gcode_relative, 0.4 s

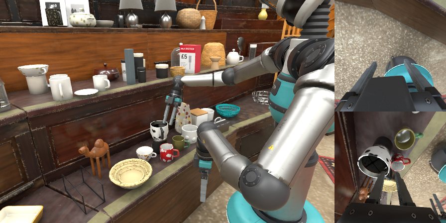R 510 -287 188, 18 39 -90, -96 29 -7, 29. L 277 93 110, 0 0 -100, 0 -100 0, 80. Camera 251 692 631, 24 -90 -35, -97 -25 -1

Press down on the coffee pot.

T1 G91 G1 X-0.6 Y50.4 Z-16.0 A-41.7 B5.8 C20.0 S32.0
T2 G91 G1 X0.0 Y-0.1 Z0.0
